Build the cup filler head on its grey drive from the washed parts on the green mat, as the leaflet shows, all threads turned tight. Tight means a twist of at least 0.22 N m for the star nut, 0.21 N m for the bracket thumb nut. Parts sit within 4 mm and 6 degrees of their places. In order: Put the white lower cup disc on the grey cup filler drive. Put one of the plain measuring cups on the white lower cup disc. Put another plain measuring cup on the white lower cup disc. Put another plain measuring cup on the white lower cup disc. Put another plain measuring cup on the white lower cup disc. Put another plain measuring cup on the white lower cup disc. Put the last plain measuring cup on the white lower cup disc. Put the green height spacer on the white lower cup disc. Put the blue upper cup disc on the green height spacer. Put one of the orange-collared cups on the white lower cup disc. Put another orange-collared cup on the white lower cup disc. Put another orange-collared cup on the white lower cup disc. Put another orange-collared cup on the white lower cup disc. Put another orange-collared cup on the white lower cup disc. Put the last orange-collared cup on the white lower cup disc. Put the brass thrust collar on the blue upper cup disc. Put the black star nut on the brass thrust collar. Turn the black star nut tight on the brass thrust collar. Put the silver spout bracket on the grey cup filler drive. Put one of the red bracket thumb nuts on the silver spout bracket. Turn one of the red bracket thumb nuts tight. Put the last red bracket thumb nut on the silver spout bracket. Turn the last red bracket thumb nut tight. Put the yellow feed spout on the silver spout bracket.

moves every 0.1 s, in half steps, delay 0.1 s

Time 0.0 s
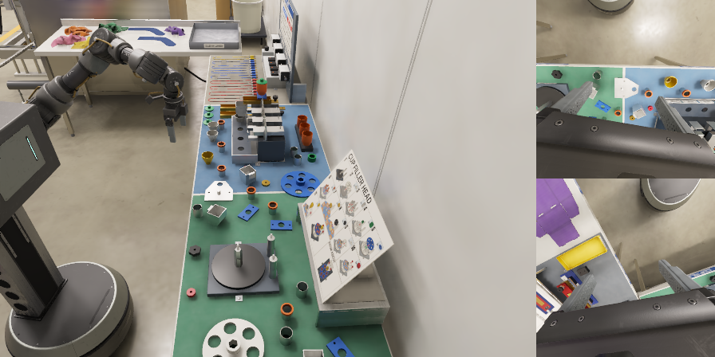C540 R337678353500600500513500599110e274604366 L419689543500600500513500599110e361617570

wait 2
R496500498
R490500495502500499500
R483498493505502496500
R479498491506502495500
R472500490509502495500
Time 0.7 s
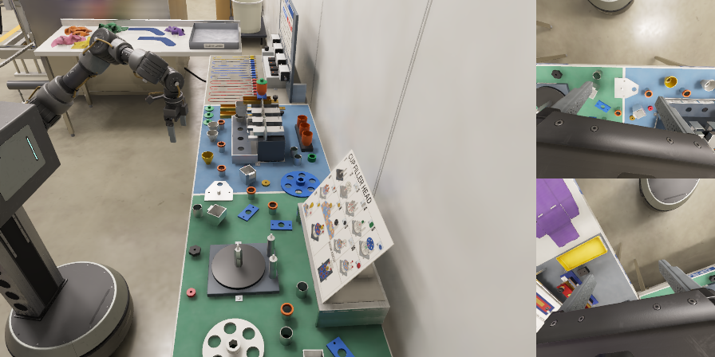C540 R336678352501600501514499599110e272605365 L419689543500600500513500599110e361617570

R468504488510502494500
R465506488512502492500
R461508489512502492500
R458512491515500493500
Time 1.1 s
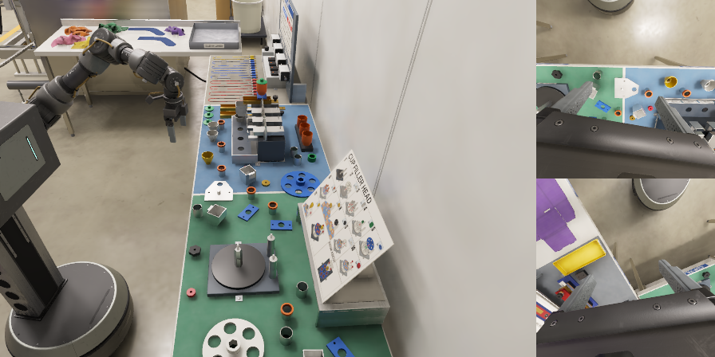C540 R329679350506599508515491598110e263609361 L419689543500600500513500599110e361617570

R458516494518498490500
R460522497521498487500
R463526500521496487500
R466530506522494486500
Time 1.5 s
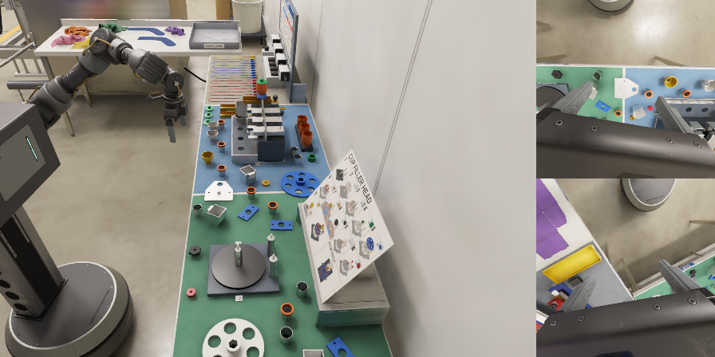C540 R320682348514596522513476596110e249621353 L419689543500600500513500599110e361617570

R471532512524490485500
R477534520524488485500
R485536526525484483500e468580467
R493538532525482483500e480588465
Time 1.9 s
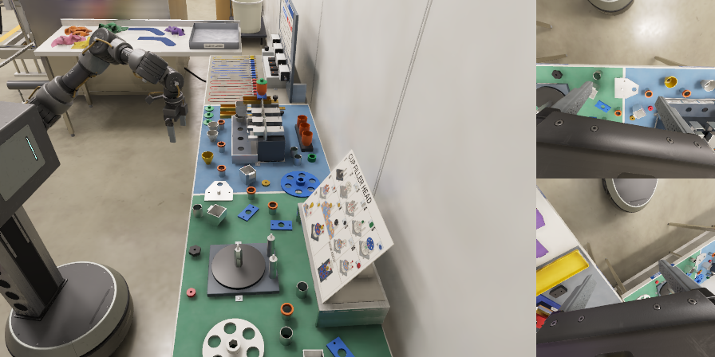C540 R315689351522589539502459591110e239636347 L419689543500600500513500599110e361617570

R502536538525478481500e493592464 L500500500
R511534543525474481500e502590466
R527542546520466477500e524590463
R550564552515456474500e555600457
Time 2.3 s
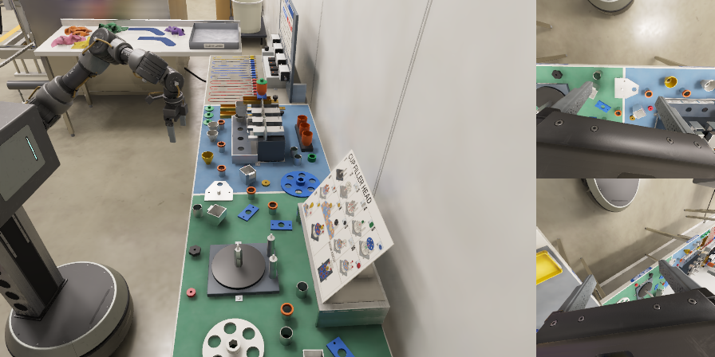C540 R316697359526577558481445581110e239654340 L418688543500600500513500599110e361617570

R575580559508446469500e588602455
R593582570502438466500e616592460
R596570580495436464500
R593556589491436463500e636552485 Le500502500
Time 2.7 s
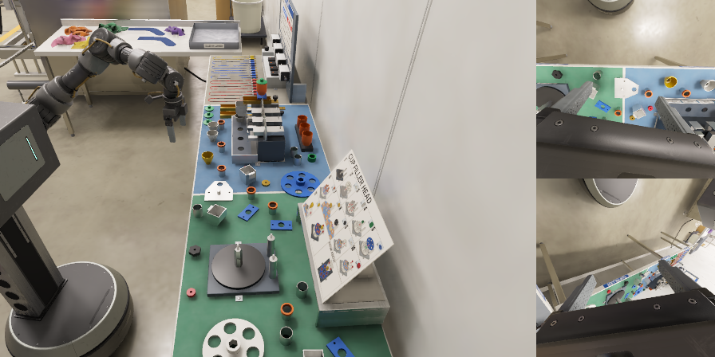C540 R331712372516569570440450563110e261673332 L419689543500600500513500599110e361618570

R586544592487434464500e638528494
R585534595482428460500e650504508
R580526589477430464500e649486519
R567518574475436468500e630468528
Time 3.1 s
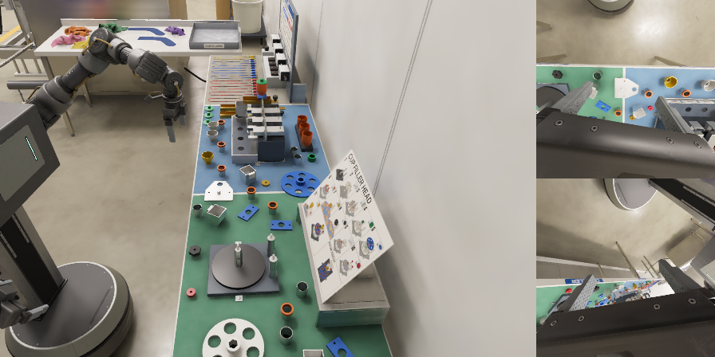C540 R348721390501574568408474529110e290675334 L418688543500600500513500599110e361617570

R558510566472438468500e619454537
R550504555471440470500e606440543
R544500544469444474500e593432546
R540496531468448475500e580424552
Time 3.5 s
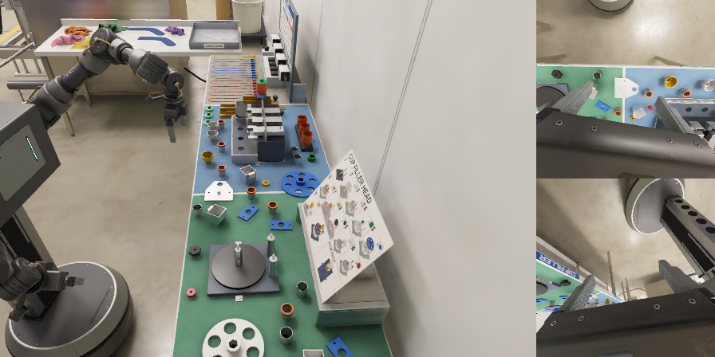C540 R360723403491586550401497489110e312664342 L419689543500600500513500599110e361617570

R538492520468452478500e567424553
R535488510467456481500e554424553
R530484503469462482500e543428553
R527484498470466484500e532434549
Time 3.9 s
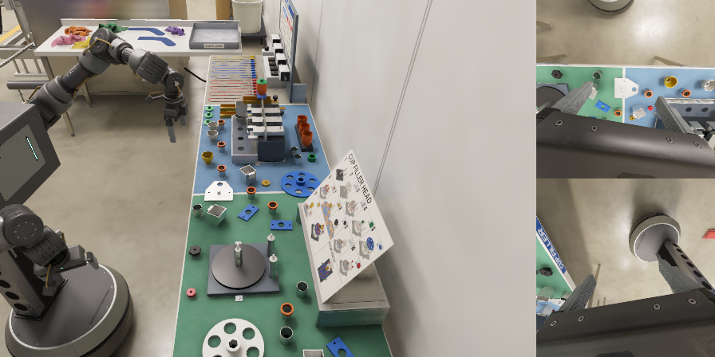C540 R367721406492596527410505456110e324649353 L419689543500600500513500599110e361618570

R523482493473470487500e525442544
R522482492475474490500e520448541
R516484491479480491500e513454536
R513486491483484493500e508464527
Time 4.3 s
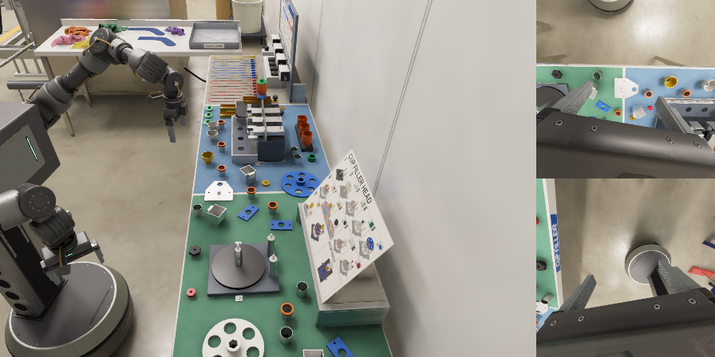C540 R372718405497600507422502438110e328638361 L419689543500600500513500599110e361617570

R509488495489488496500e504474520
R505492496493494498500
R503498497
hold
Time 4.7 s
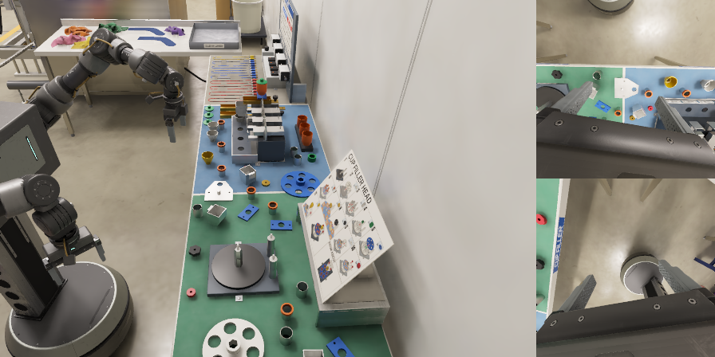C540 R374716404499600500426500433110e329635364 L419689543500600500513500599110e361618570

R500500500
hold
hold
B502500502
B510500509
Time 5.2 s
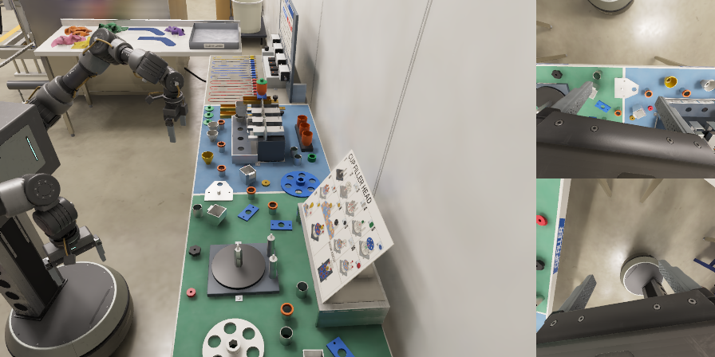C540 R374716404500600500426500433110e329635364 L419689543500600500513500599110e361617570

B523500521
B536501534
R512504505 L512508505 B546502545
R510504505500498500500 B554503552
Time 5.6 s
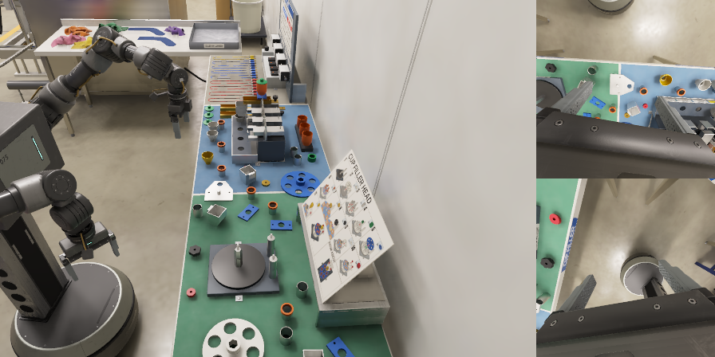C540 R391715411500600500431500427110e356635370 L425688553500600500506500600110e368617578

R504500505 L501502507 B560503555
B563503557
B562503557
B557503553
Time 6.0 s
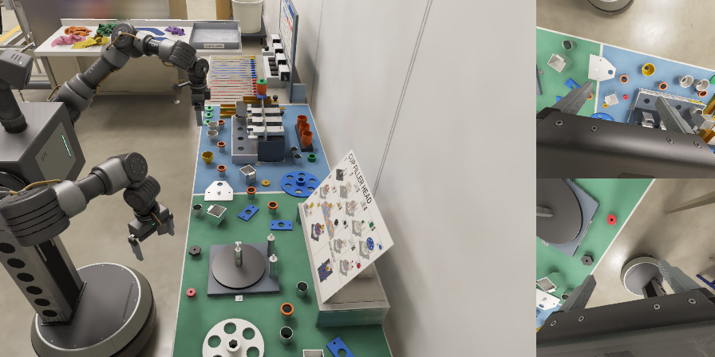C540 R425716430500600500443500418110e390635381 L438688576500600500491500600110e376617590

B548502545
B538502535
L490494495 B526501524
R490496495 L493494492 B513501512
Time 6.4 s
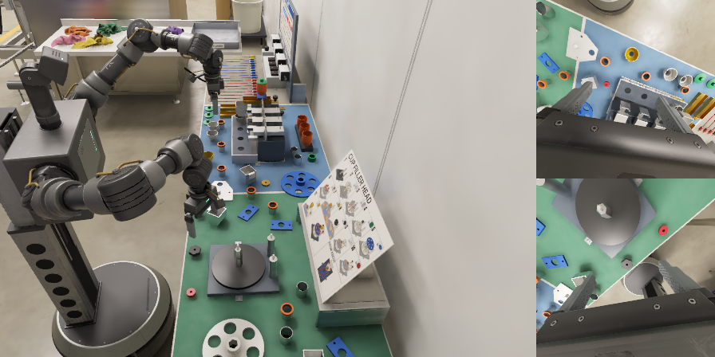C540 R455716453500600500456500410110e426635399 L447689599500600500477500597110e382617603

R493498492500502500500 L498496491
hold
R497498497
hold
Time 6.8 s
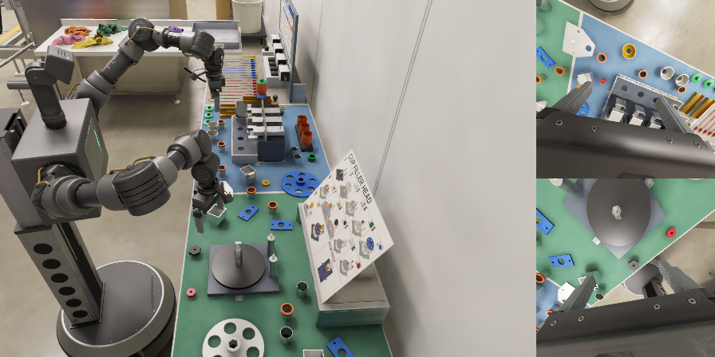C540 R458715456500600500457500410110e431635402 L447688601500600500475500597110e384618605

hold
hold
hold
R506508473499502496500e490492488 B500500500
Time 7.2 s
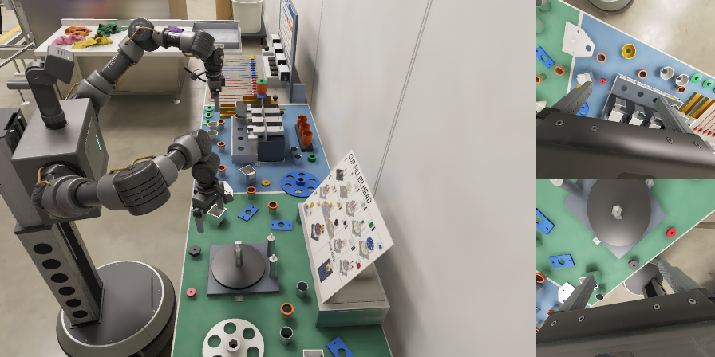C540 R458716456500600500457500410110e432635402 L447689602500600500475500597110e384618605

R515520447496504490460e481494469
R524532415493508485460e478510447
R530542392491510484460e478528435
R534546378490512482472e474538427
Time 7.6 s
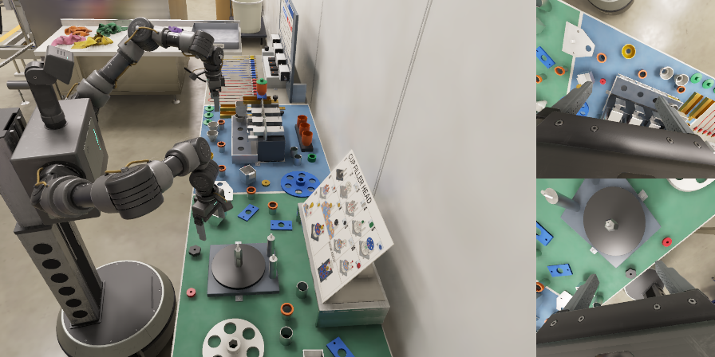C540 R461719447506600497454500411092e429635397 L447689602500600500475500597110e384618605

R536546376489512481500e472538431
R536546376487512479500
R534544380487510479500
R534544378486510481500
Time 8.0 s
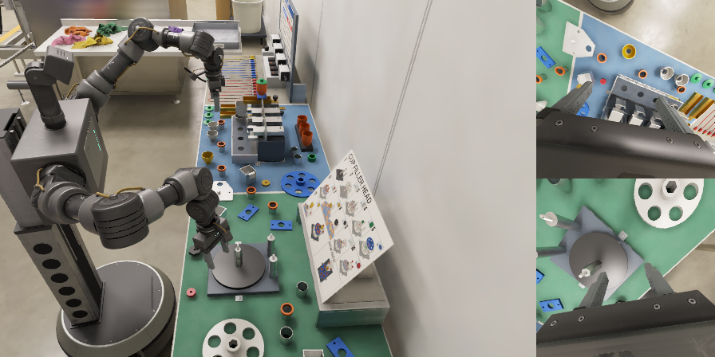C540 R469730419519597488446500416064e422645379 L447689601500600500475500597110e384618605

R534544378486512481500
R534546375486512481500e467544449
R534546378486512481500e467558449
R534548380486512481500e468566454
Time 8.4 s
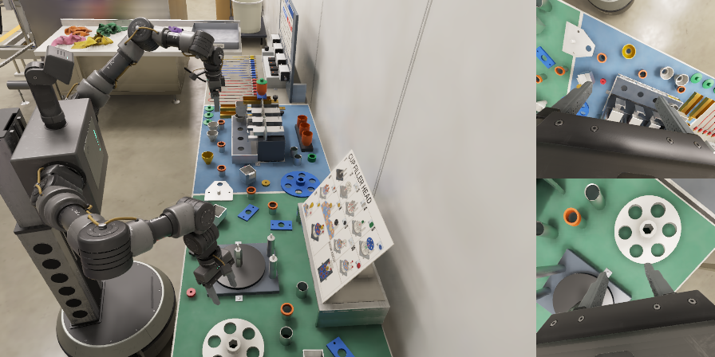C540 R475738398529594479441500419064e417653371 L447689601500600500475500597110e384618605

R529552390487510482500e469574458
R523550417490506488500e478562472
R514542448493504492500e488546484
R507524478496502495500
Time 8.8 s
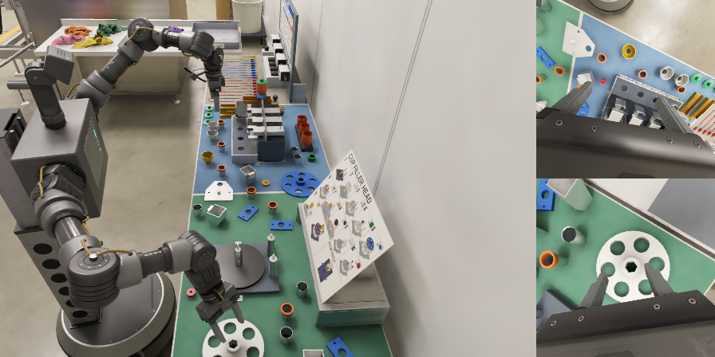C540 R481748376536588469435500424064e411666363 L447689601500600500475500597110e384618605

R500508494
hold
hold
hold
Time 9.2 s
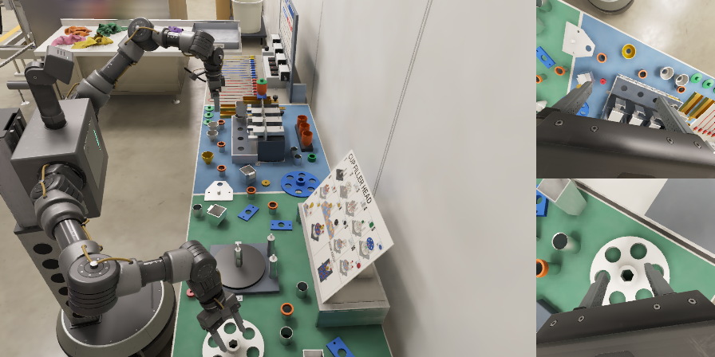C540 R482751373538587467435500424064e411669362 L447689602500600500475500597110e384618605

R501522502
R503544503
R503554503e510530505
R501548502
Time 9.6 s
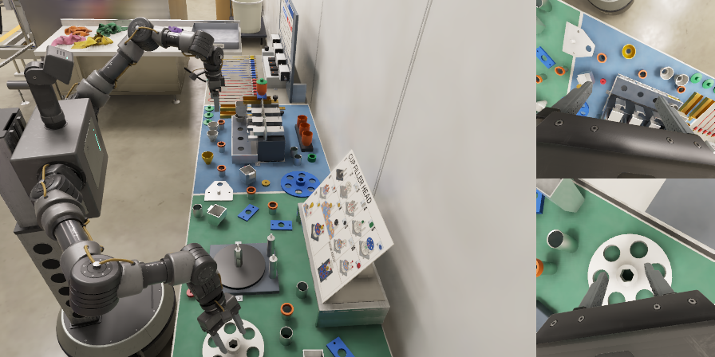C540 R482757373538587467435500424064e412672363 L447689601500600500475500597110e384618605

R500530500502500499500
hold
R498500501
R498498501500500500460
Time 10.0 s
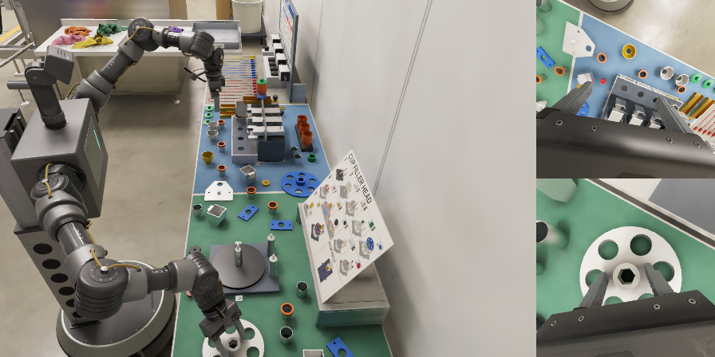C540 R482762373538587468435500424064e412674363 L447689601500600500475500597110e384618605

R500498500500500500460
R500500500500500500460
R500500500500500500460
R498500501500500500460
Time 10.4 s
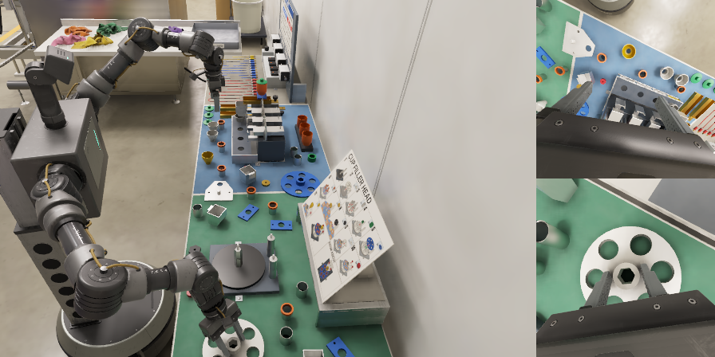C540 R482762373538587468435500424041e412674363 L447689601500600500475500597110e384618605

R498500501500500500490
R500500500500500500490
R500500500500500500490
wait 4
R505474512500498500500
R510446526500496500500
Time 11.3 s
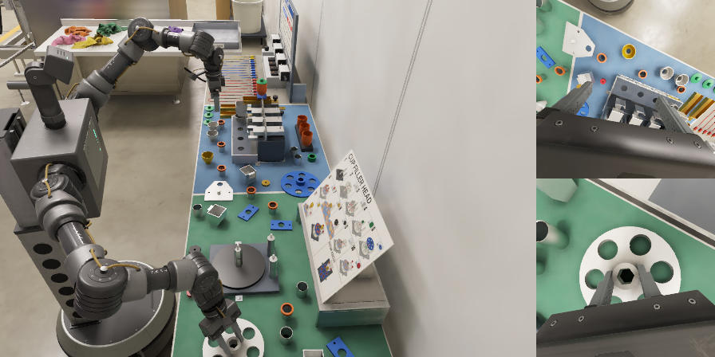C540 R482762374538587468435500424041e412674363 L447689601500600500475500597110e384618605

R520418554500492500500
R527404577500488500500
R530400593499484498500e542450543
R530402599499484498500e545436551
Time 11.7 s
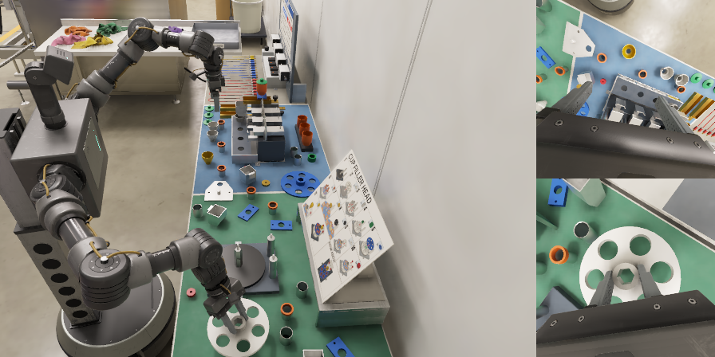C540 R487744388541587471441501419041e418666368 L447689601500600500475500597110e384618605

R522412605500484500500e541420560
R511418613500484500500e538418565
R497426619500482500500e532416570
R486436624500482500500e529422573
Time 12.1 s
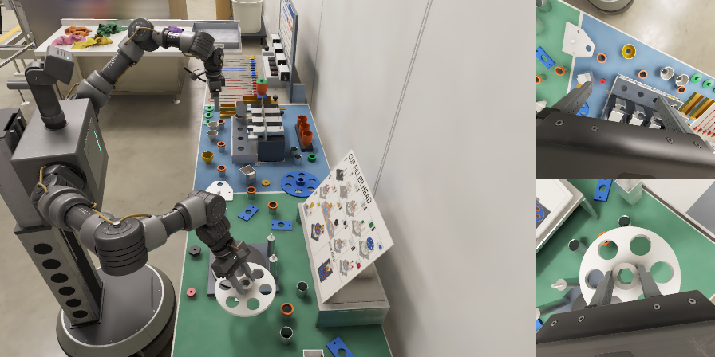C540 R490727410544587476451501413041e425650381 L447689601500600500475500597110e384618605

R476450624500484500500e524424580
R470460624500484500500e522432584
R469482617500486500500e525454581
R472506601500488500500e529480573
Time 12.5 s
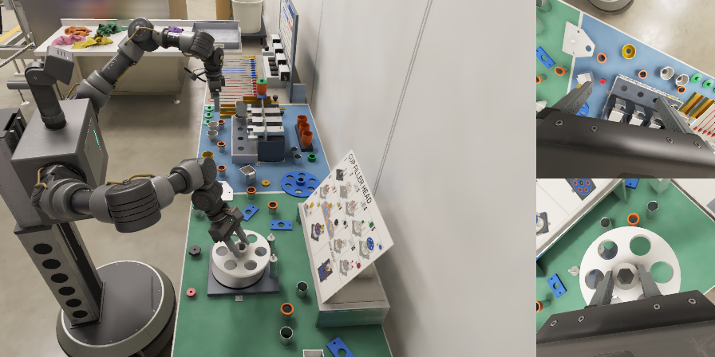C540 R485720432546586480460500408041e429639393 L447689601500600500475500597110e384618605

R481532570500490500500e529504552
R490540535
R495530510
R498512501
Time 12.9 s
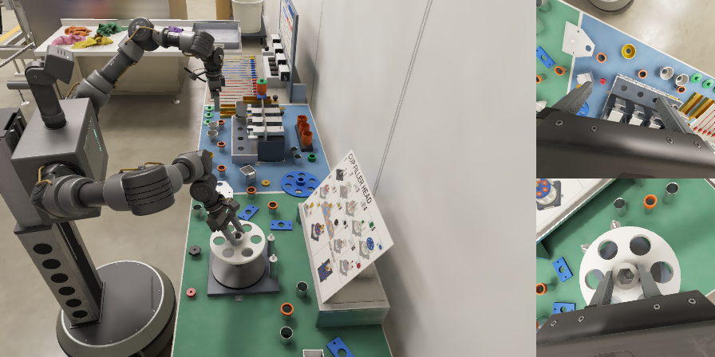C540 R482726444547586482465500406041e434638404 L447689602500600500475500597110e384617605

hold
hold
hold
hold
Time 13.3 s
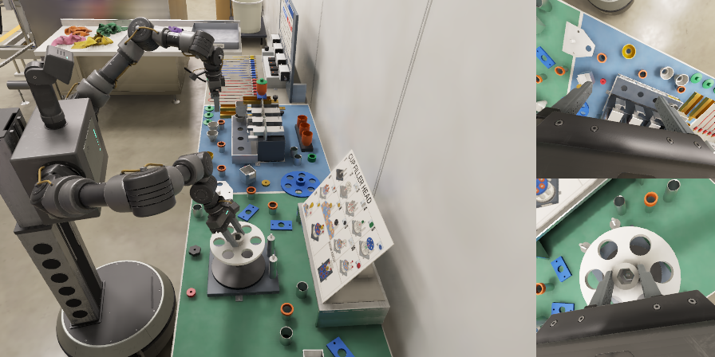C540 R482726444547586483465500406041e435639405 L447689602500600500475500597110e384617605

hold
R499500498
R500502500
R500506500
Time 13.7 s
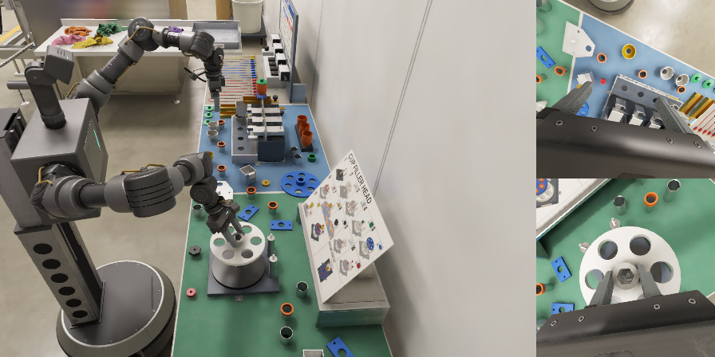C540 R482727444547586483465500406041e435640405 L447689601500600500475500597110e384617605

R500508500
R498510501
R498510501
R498510501
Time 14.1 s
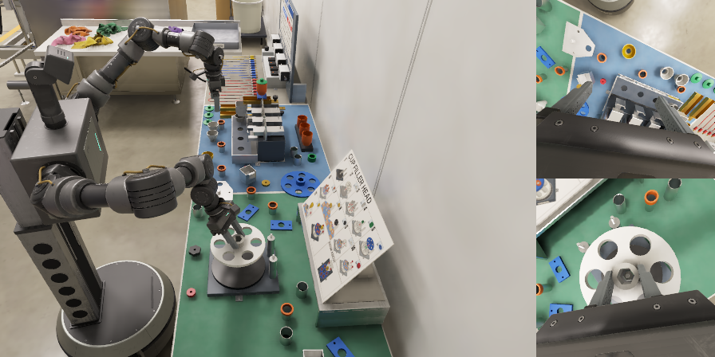C540 R482729444547586483465500406041e436640405 L447689601500600500475500597110e384617605

R498510501
R500510500
R500510500
R499510498
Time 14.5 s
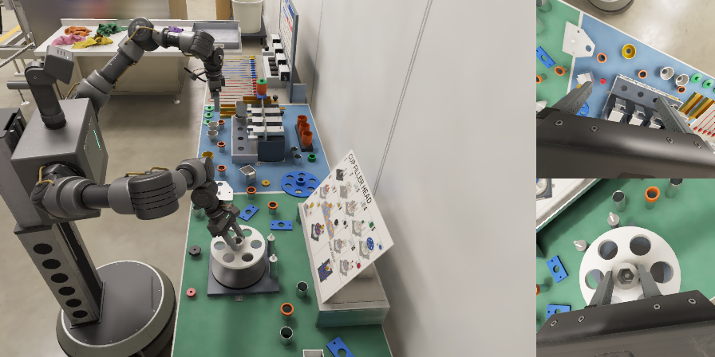C540 R482731444547586483465500406041e436642405 L447689601500600500475500597110e384617605

R497510500
R498510501
R498510501
R500510500
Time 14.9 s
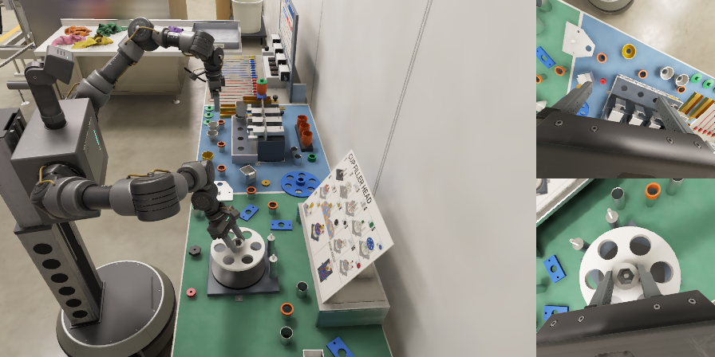C540 R482734444547586483465500406041e437644405 L447689601500600500475500597110e384617605

R500510500
R500510500
R497510500
R498510501
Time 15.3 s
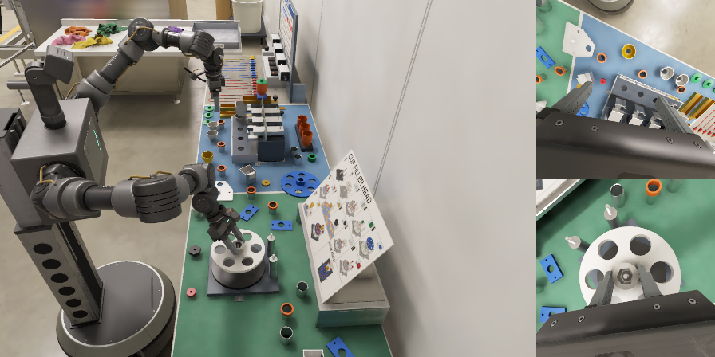C540 R482736444547586483465500406041e438645406 L447689601500600500475500597110e384617605

R498510501
R500506500
hold
hold
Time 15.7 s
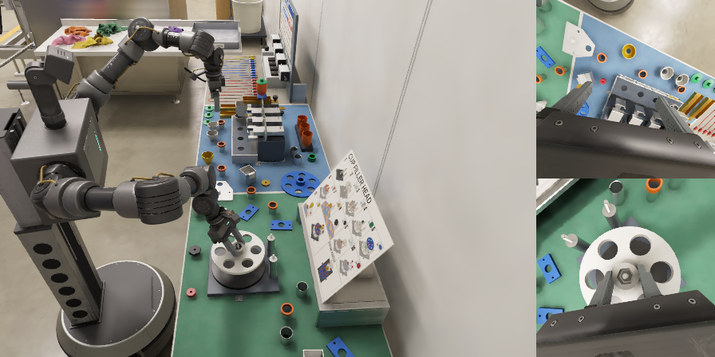C540 R482738444547586483465500406041e439647406 L447689601500600500475500597110e384617605

R498516501
R498536501
R500550500e512528511
R500552500
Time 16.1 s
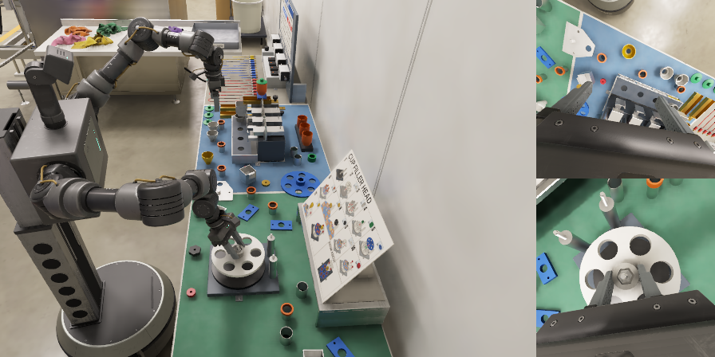C540 R482743444547586482465500406041e440649406 L447689601500600500475500597110e384617605

R498548501
R498544501
R500532500
R500518500e504522499
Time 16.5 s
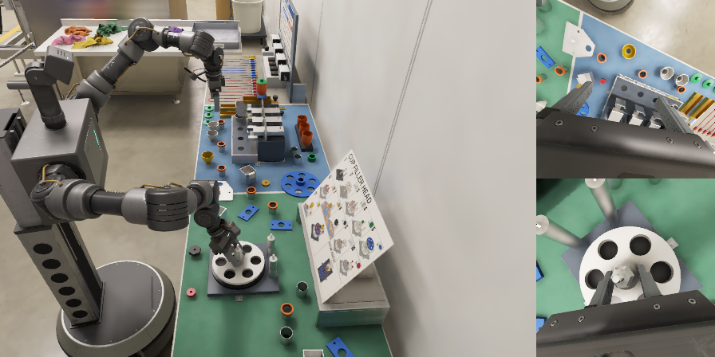C540 R482754444547586483465500406041e442657408 L447689601500600500475500597110e384618605

R498506501
hold
hold
R500498500
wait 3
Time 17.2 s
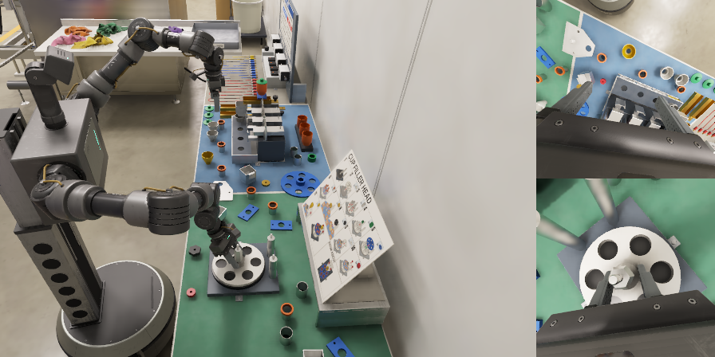C540 R482755444547586483465500406041e442659408 L447689601500600500475500597110e384618605

R500500500500500500510
R500500500500500500509
hold
hold
hold
